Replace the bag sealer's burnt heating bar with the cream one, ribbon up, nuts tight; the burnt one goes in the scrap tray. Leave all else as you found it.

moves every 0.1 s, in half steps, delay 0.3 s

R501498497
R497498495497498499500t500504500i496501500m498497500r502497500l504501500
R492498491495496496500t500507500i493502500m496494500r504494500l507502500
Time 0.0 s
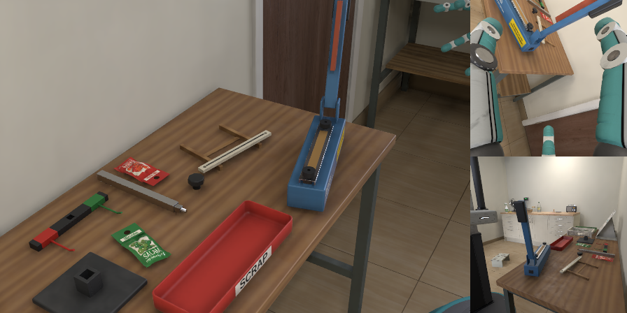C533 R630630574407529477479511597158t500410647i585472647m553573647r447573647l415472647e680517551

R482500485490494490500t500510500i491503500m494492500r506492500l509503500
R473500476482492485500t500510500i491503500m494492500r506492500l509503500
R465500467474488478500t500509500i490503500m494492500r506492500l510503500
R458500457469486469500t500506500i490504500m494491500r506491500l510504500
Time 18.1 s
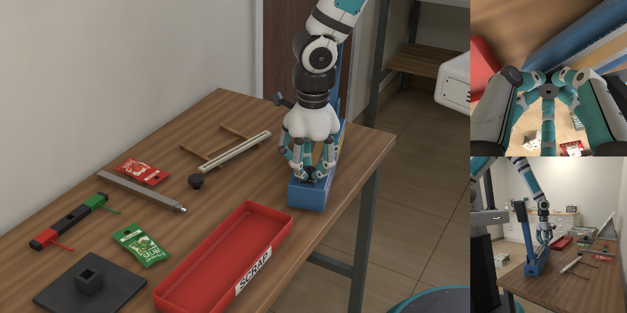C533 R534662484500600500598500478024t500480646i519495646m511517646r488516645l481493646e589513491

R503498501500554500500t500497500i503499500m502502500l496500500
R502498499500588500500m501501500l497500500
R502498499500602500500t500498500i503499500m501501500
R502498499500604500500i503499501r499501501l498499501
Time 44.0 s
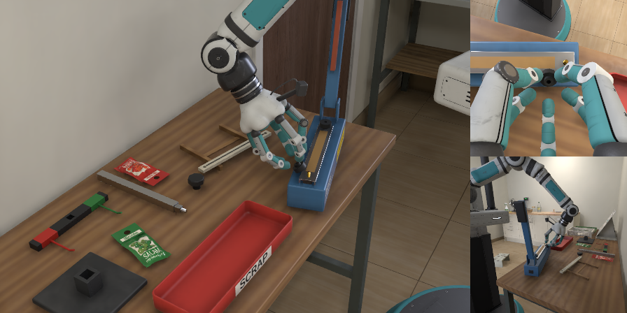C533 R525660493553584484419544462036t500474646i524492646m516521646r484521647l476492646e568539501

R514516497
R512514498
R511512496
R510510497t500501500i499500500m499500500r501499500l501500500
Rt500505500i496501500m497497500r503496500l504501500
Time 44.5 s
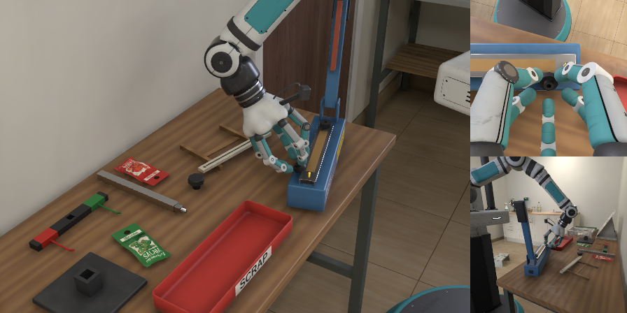C533 R527662493553584484419544462036t500474646i524492646m516521646r484521647l476492646e568539501

hold
Rt500505500i496501500m498497500r503496500l504502500
Rt500504500i496501500m498497500r503496500l505502500
Ri496501500m498497500
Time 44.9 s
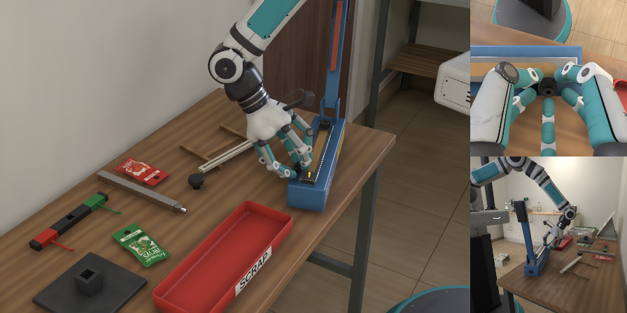C533 R528665492553584485419544462034t500476646i524492646m515520646r485520647l476492646e568540501

Rt500501499i499500499m499499499r502498498l502500499
Rt500504498i495502497m497496497r505494496l505502497
Rt500505497i492502495m496494496r506493495l508502495
R503494501t500506497i491503495m496494496r506492495
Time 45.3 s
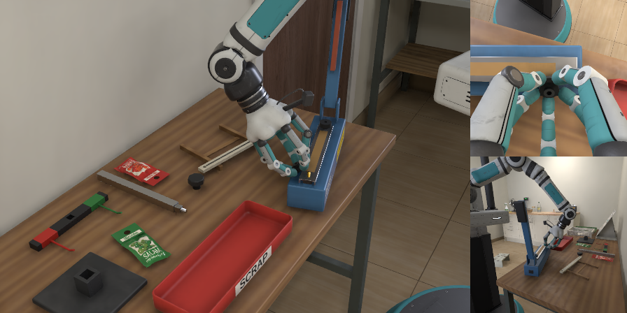C533 R528665492553584484419544462024t500481647i520494647m512517646r488516648l481494647e568540501

R501486502t500506497i491503496m495493496r507491495l509502495
R498480501t500506497i490503495m495492496r507491494l509503495
R496476500m495493496
R494474501r506492495
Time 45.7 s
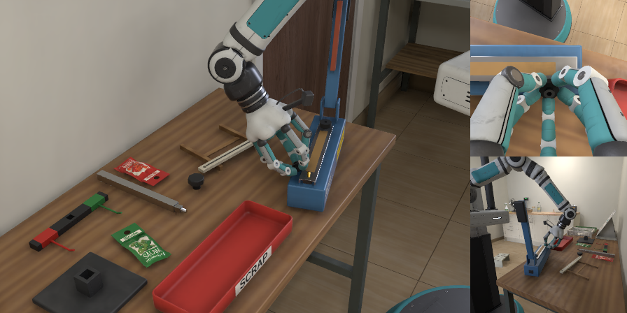C533 R528664492553584485419544462022t500482646i519494645m511516645r489515646l482495646e568540501

R495476503l509502495
R499486503
hold
R502498499
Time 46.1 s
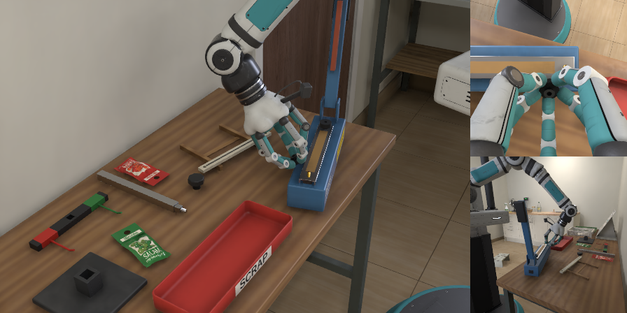C533 R527660493553584484419544462021t500482646i519494645m512515645r489514646l482495645e569538501

hold
R500496500
R493492504501500506500
R485488506502502512500
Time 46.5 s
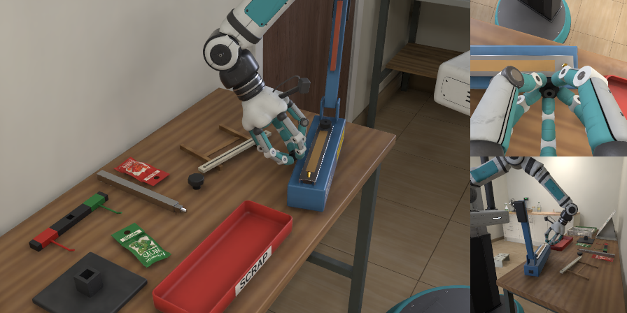C533 R526658493553584484419544462021t500482646i519494645m512515645r489514646l483495645e569537501

R478484510503502514500
R475484516504500516500
R470490533504502519500
R468496553502504520500
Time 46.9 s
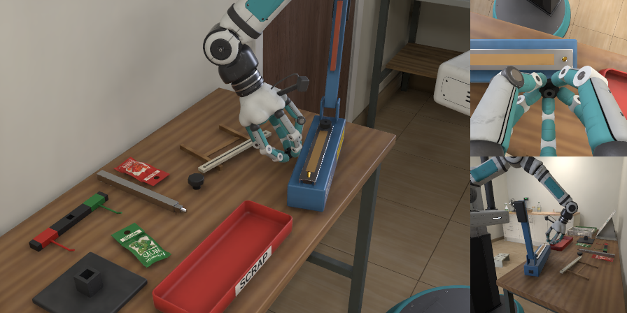C533 R523657494548587485416540463021t500482646i519494645m512515645r489514646l483495645e570535501

R464502575503506521500
R461506591505508520500i489502495m494493496l509501496
R460508600505508520500
R459510603507508521500
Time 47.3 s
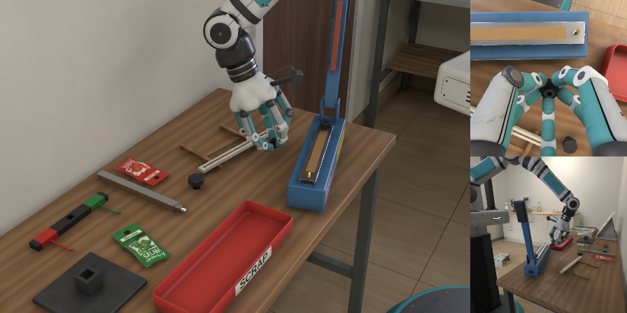C533 R516656503536592486411529466021t500482646i519494645m512515645r489514646l483495645e572533504

R458510604510508522500
R459510603510508522500
R460514605511508519500
R461518602513508518500
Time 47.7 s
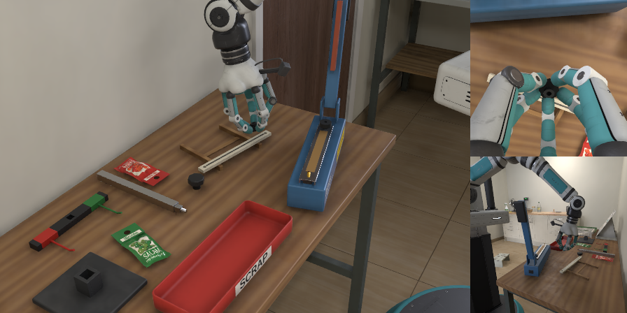C533 R506658525520597488405517473021t500482646i518494646m511515645r489514646l482494645e572534514

R464524591512508516500
R470528577511506515500t500507496m495494496r506494496
R479534553508504509500
R489536529506502506500
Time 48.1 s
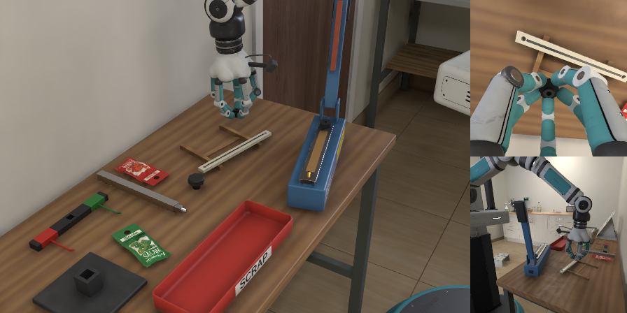C533 R497662545508600494403506479021t500482646i518494646m511515645r489514646l482494646e572540523

R495534512
R501526502
R502514499
R502504499
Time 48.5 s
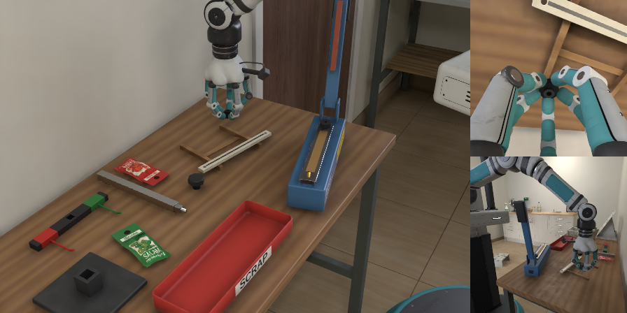C533 R492670558500600500402500482021t500482645i518494646m511515645r489514646l482494646e570548529

hold
R504498500
hold
hold
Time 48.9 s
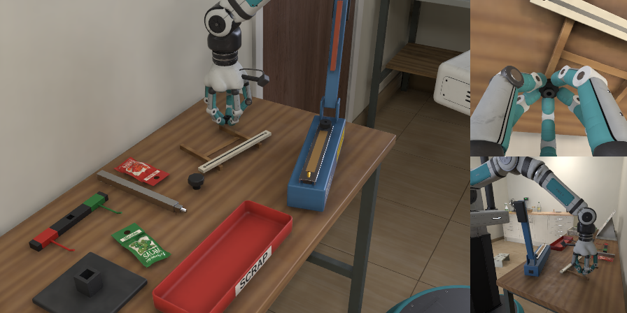C533 R491673558500600500402500482021t500482645i518494646m511515645r489514646l482494646e569550529

hold
hold
hold
R502496499
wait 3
R504504500
R504510500i489503494m496493496l509502495
R504514500
R502512499t500505497i492502495m497495497r505495497l507502496
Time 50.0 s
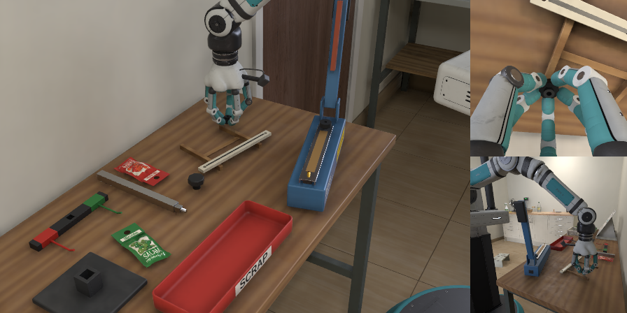C533 R491673558500600500402500482021t500482645i518494646m511515645r489514646l482494646e569550529

R502510499t500502499i497501499m499498499r501498499l502500499
R503508501t500499500i501500500m500501500r499500500l500499500
R503504501r499500500l499499500
Rt500499500i501500500m500501500r500501500
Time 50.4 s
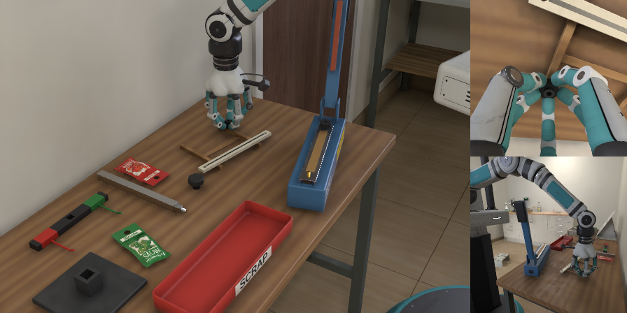C533 R492677558500600500402500482021t500482645i518494645m512515645r489515646l482494645e568552529

Rt500499500r500501500l499500500
Rt500497500i503499500m502503500r498503500l497499500
Rt500493500i507498500m504506500r495508500l493498500
Rt500489501i510497501m507509501r493511500l490497501
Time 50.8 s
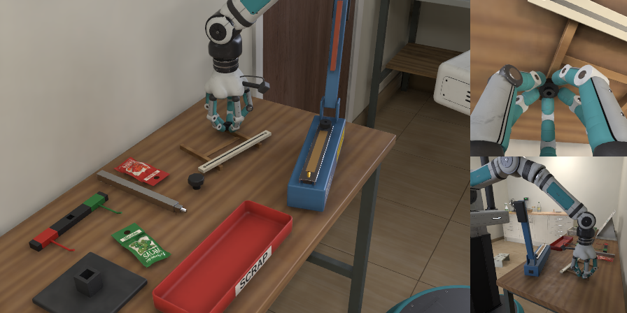C533 R492678558500600500402500482024t500480646i520493646m512517645r487515646l481493646e568553529

Rt500488501i512496501m508511501r493511500l488496501
Rt500488501i512496501m508511501r493510501l488496501
Rt500489500i514496500m507510500r494509500l489497500
Ri508497500m504506500r496506500l492498500
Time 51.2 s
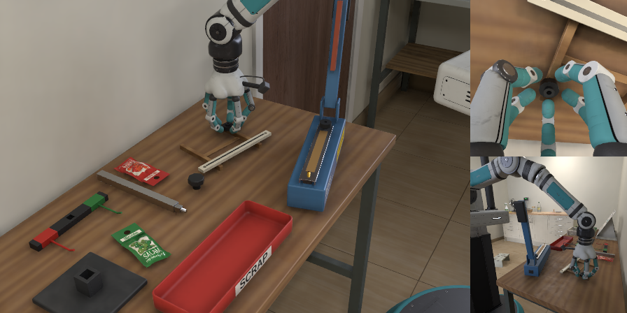C533 R492678558500600500402500482042t500471646i527491646m517523646r483523646l473491646e568553529

R505496502i504499500
R507494505
R511496508
R512498509
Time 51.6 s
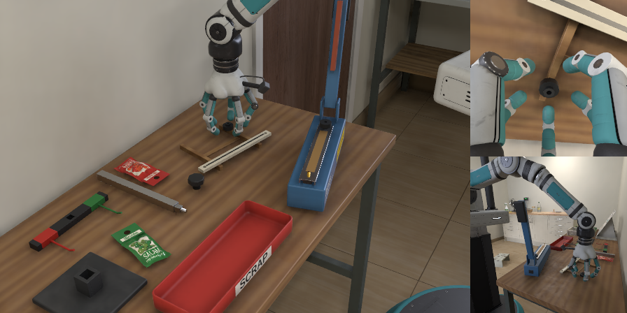C533 R492678558500600500402500482066t500459647i540487647m524534646r476533646l461488647e568553529

R512496509
R512496509
R511498508
R508498507
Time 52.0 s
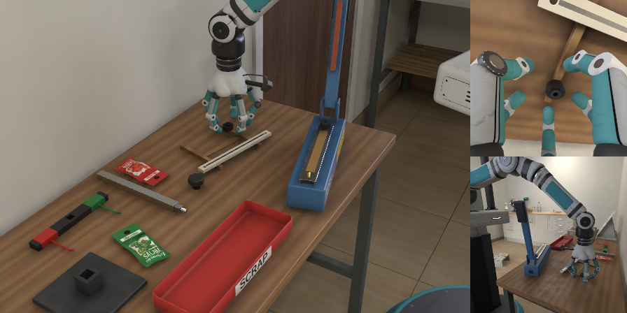C533 R493678560500600500402500482067t500458647i540487647m524534646r476534646l460487647e569552530

hold
R504496503
R505496502
R506498503
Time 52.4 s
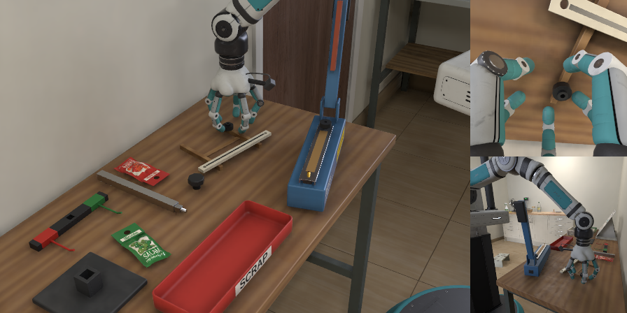C533 R495678562500600500402500482067t500458647i540487647m524534646r476534646l460487647e569551531

hold
R504498503
R504496503
R505496502
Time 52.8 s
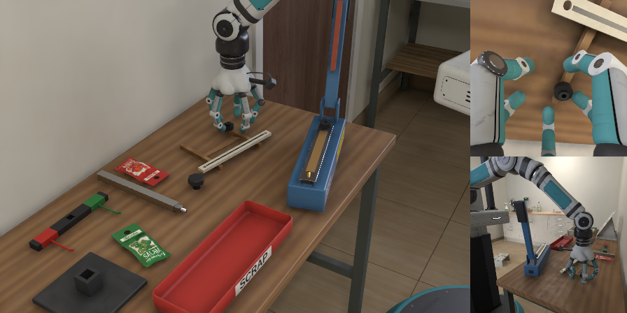C533 R496678562500600500402500482067t500458647i540487647m524534646r476534646l460487647e569551531

R505498502
R505498502
R505498502
R504498503
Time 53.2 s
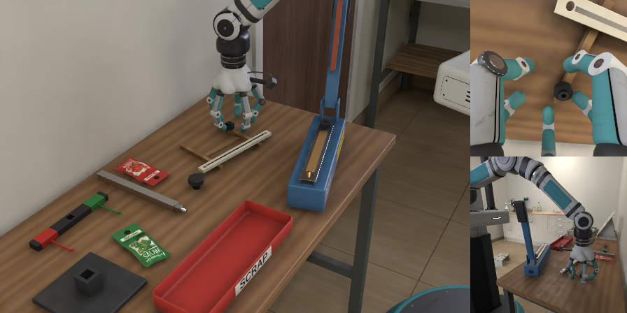C533 R496677563500600500402500482067t500458647i540487647m524534646r476534646l460487647e570551532

hold
hold
R504496500
hold
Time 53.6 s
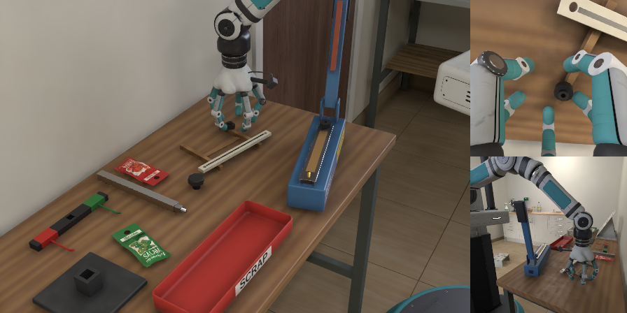C533 R496678563500600500402500482067t500458647i540487647m524534646r476534646l460487647e570551532

R505498502
R507498505
R508498507
R509498509
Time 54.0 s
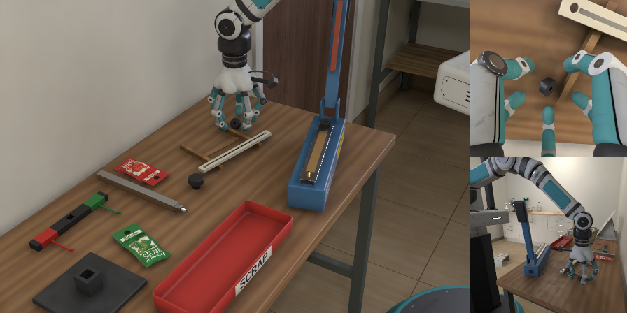C533 R497677564500600500402500482067t500458647i540487647m524534646r476534646l460487647e570550532

R511498508
R511496508
R508496507
R508498507
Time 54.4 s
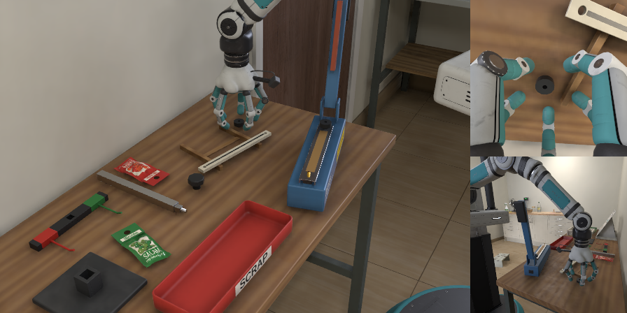C533 R498678565500600500402500482067t500458647i540487647m524534646r476534646l460487647e570550533

R510498506
R510496506
R508496507
R507498505
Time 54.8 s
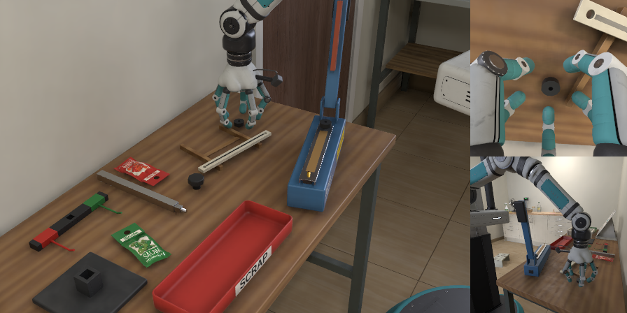C533 R499678566500600500402500482067t500458647i540487647m524534646r476534646l460487647e571549534

R506498503
R504496503
R502488499
R498482497
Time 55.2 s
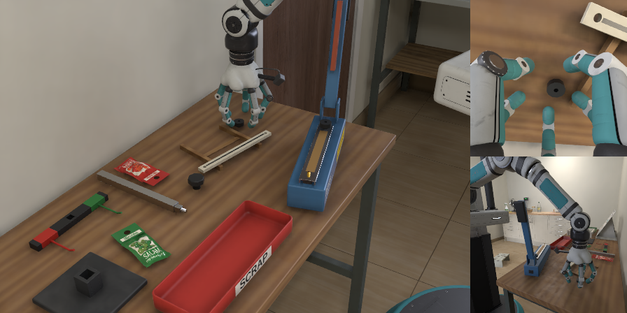C533 R501677568500600500402500482067t500458647i540487647m524534646r476534646l460487647e572549534

R496480493
R495482491
R493486488
R491490489t500502500i498500500m499499500r501499500l502500500
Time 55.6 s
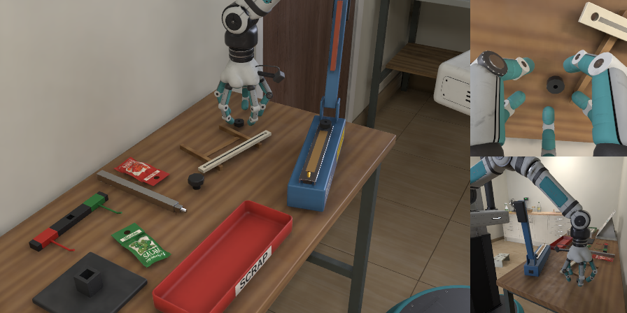C533 R501676568500600500402500482067t500458647i540487647m524534646r476534646l460487647e572547534

R494494494t500505500i495501500m497496500r503496500l505501500
Rt500508500i492503500m495493500r505493500l508503500
Rt500510500i490503500m494491500r506492500l510503500
Rt500511500i489504500m494491500r507491500l511504500
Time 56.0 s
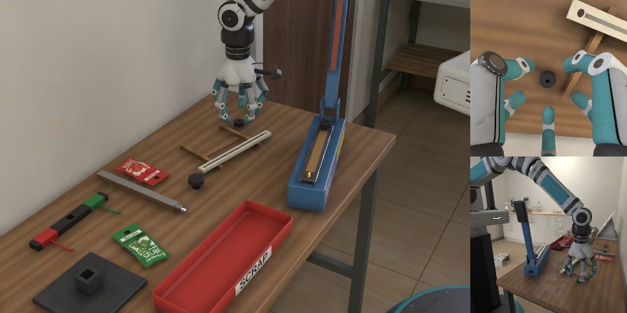C533 R498673565500600500402500482066t500459647i540487647m524534646r476533646l461487647e572547533

Rt500503499i496501499m498497499r502497499l504501499
Rt500506498i491503497m495493497r505493497l509503497
Rt500502500i498501500m499499500r501499500l502501500
Rt500499500i499500500m500500501r500500501l500500501
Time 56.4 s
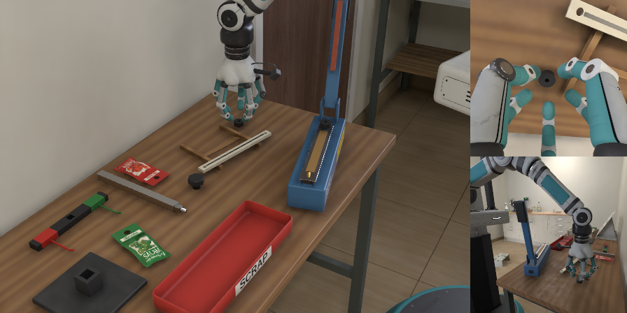C533 R498673565500600500402500482043t500471647i529491647m518524647r483524647l472491647e572547533

Rt500502499i496501499m498497499r502497499l503501499
Rt500501501i499500501m500499501r500499501l500500501
Rt500501500i499500499m499499499r501499499l502501499
Rt500503499i495502498m497496498r503496498l506502498
R502498499500504500500t500499500i501500500m500501500r500501500l500500501
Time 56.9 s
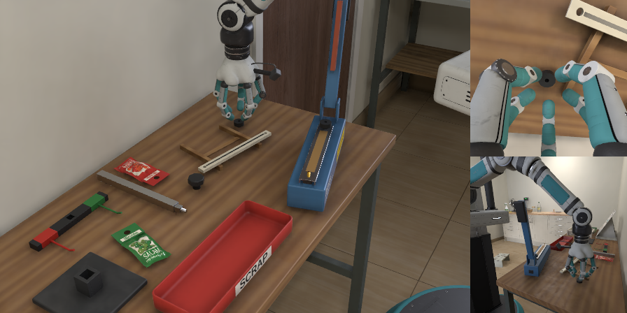C533 R498673565500600500402500482039t500472646i526492646m516522646r484522646l475492646e572547533

R502500499500514500500t500503499i497501499m498498499r502497499l503501499
R503502501500526500500t500505498i494502498m496495498r504495498l506502497
R503506501500542500500t500507497i490503496m494492496r506492496l509503495
R504508503500554500500t500497502i504499502m503503502r498503502l496499502
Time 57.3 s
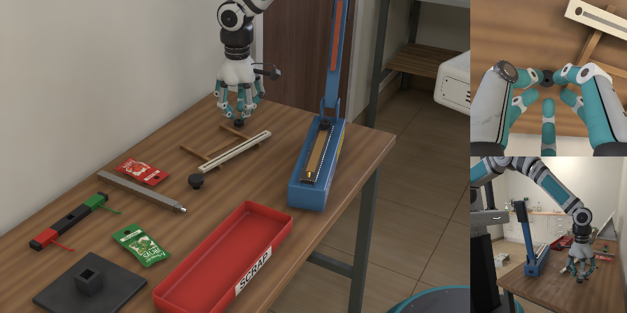C533 R498673565500600500401500483032t500475645i522493645m514519644r486519644l479493645e572547533

R502510503501556502500m504506504l492497504
R502510503501552502500m505506504
R503512501500540500500
R503514501500526500500t500502500i500500501m500499500r500500501l501500500
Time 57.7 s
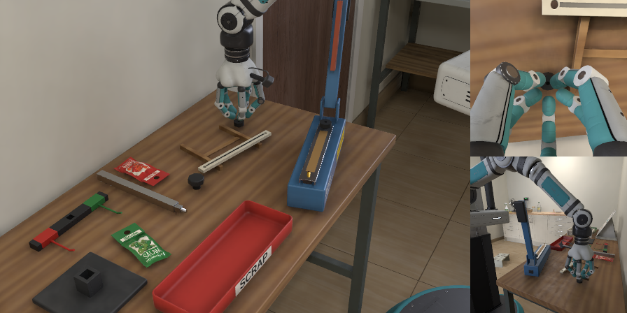C533 R498675566500600500402500518026t500478645i519494644m512517644r488516644l481494644e571548533

R503516501500514500500t500505500i496501501m497496500r502497501l505502500
R503516501t500505500i496501500
R502508499t500505500i495502500m497496500r503495500l505502500
R502500499501498502500t500501499i497501499m499498499r502497499l502501499
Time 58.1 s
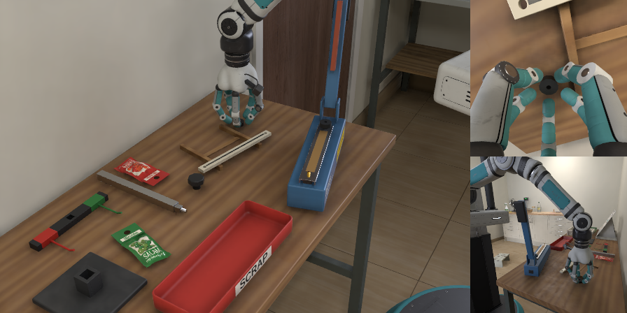C533 R498678566500600500410500543034t500475647i524492647m515520647r485520647l476492647e571550533

Rt500505498i493502497m496495497r505494497l506502497
Rt500508496i489503494m493491494r507490494l510503494
Rt500509496i488504493m493490494r508489493l511504494
hold
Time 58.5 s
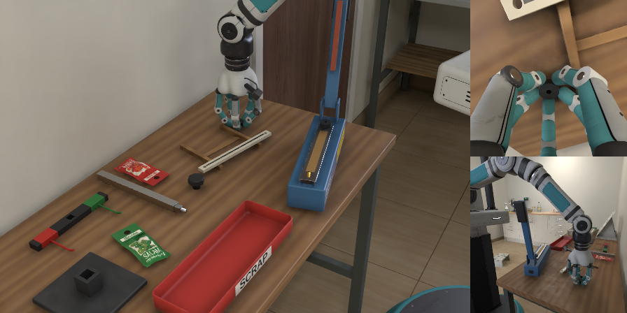C533 R498680566500600501410500544025t500480646i519494647m512516646r488517647l481494646e570552534

R503494501t500507497i489504495l510503495
R503490501m494492495
R502486499
R503484498
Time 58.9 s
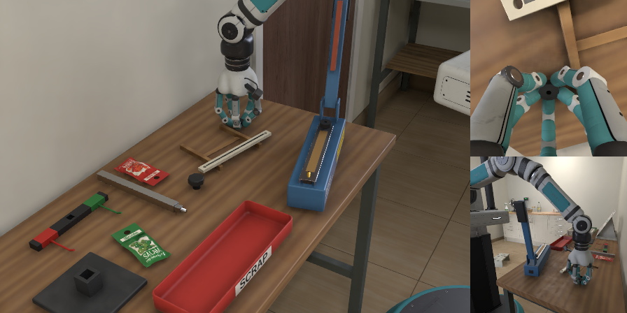C533 R498680566500600501410500544021t500482646i518494645m511515645r489515646l483495645e570552534

R503482498
R503480501
hold
Rt500507496i490505494r507491494l510502495
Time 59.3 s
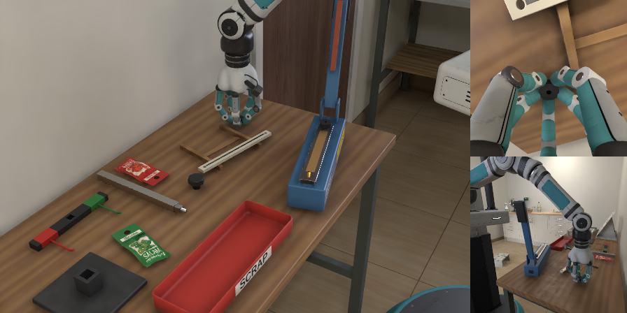C533 R498678566500600501410500544021t500482646i518494646m511515645r489515646l483495645e571550533

hold
R502496499
hold
hold
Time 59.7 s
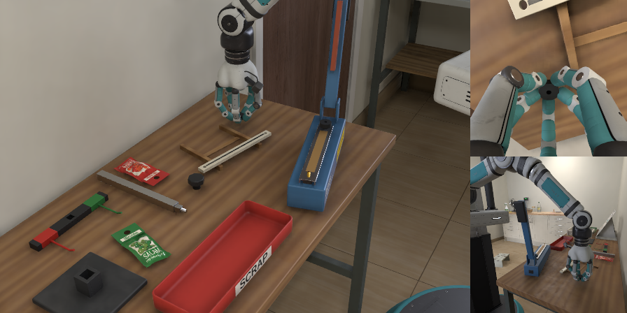C533 R498676566500600501410500544021t500482646i518494646m511515645r489515646l483495645e571549533

R504482495498502501500
R504466486498506501500
R505454468500512500500
R508448445500518500500
R510438423500526500500
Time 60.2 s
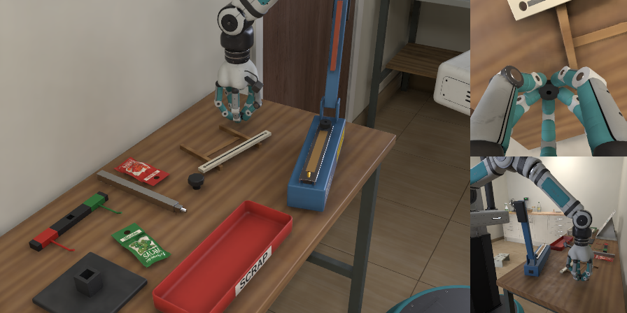C533 R498675566500600500410500544021t500482646i518494646m511515645r489515646l483495645e571548533

R513436408500532500500
R514444398499536498500
R513458392499540498500
R513476389499540498500
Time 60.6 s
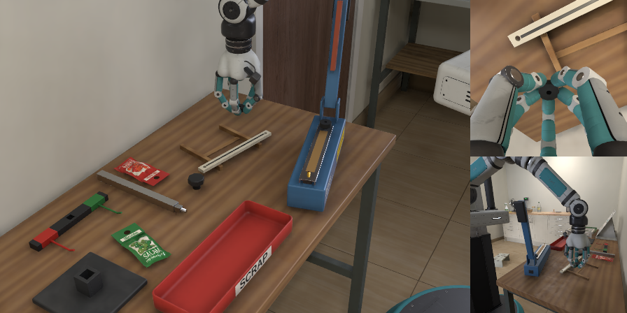C533 R499664555499600500417499556021t500482646i518494646m511515645r489515646l483495645e574537526

R514492386500540500500
R515500388498540501500
R514502394498538501500
R512512411498532501500
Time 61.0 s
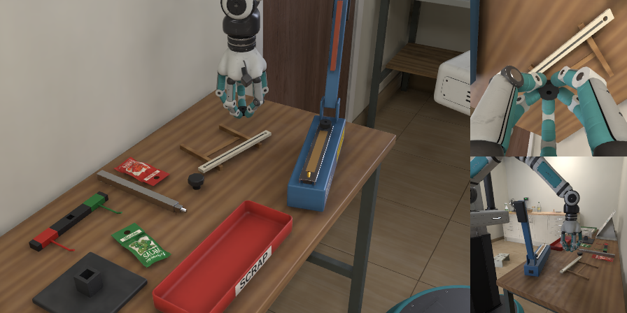C533 R502655531500600501437500577021t500482646i518494646m511515645r489515646l483495645e578526514

R510528428499526498500
R508550449499520498500
R505568468498512501500
R504574482498506501500
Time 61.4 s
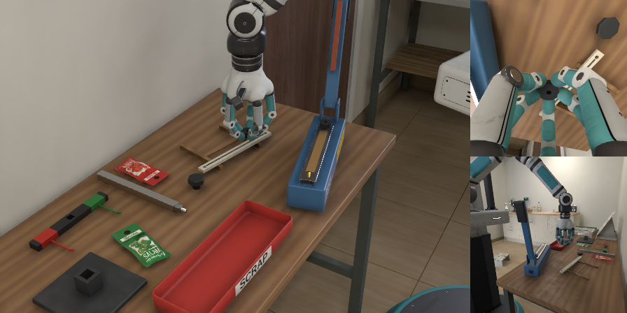C533 R504656509500600501460499592021t500482646i518494646m511515645r489515646l483495645e579523504

R503568494
R503552498
R503534501t500506498i492504496m495494497r506493496l507502497
R503522501t500502499i497501499m498498499r502498499l502501499
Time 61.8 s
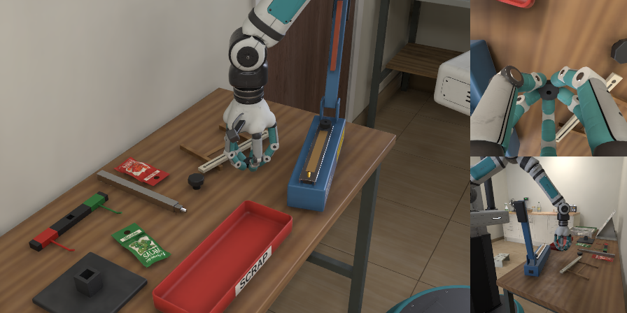C533 R505668501500600500470500595021t500482646i518494646m511515645r489515646l483495645e573531500

R503516501t500499500i501500500m501500500r500501500l499500500
R503508501m501500500
Rm501500499r500500499
R502498499t500499500i501500500m500501500r499500500l499499500
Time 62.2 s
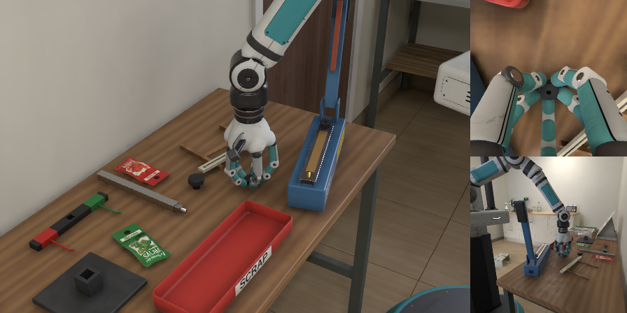C533 R505679500501600500470500596022t500482646i518494646m511515646r488516646l482495645e569537500

Rt500497500i503499500m502503500r498502500l497499500
Rt500494500i506498500m503505500r496505500l494498500
Rt500494500r497505500
hold
